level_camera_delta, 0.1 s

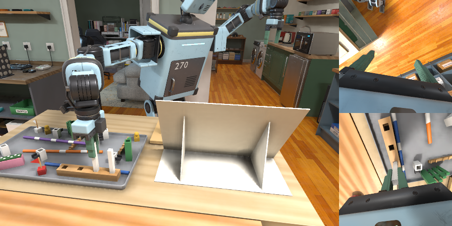R -232 380 568, -1 100 0, 14 0 99, 13. L 600 109 1325, 0 100 0, 79 0 62, 110. Base. Camera 1339, 0 40 92, 100 -1 0

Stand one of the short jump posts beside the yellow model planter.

R506470513500500500487 L500500500 B500500500
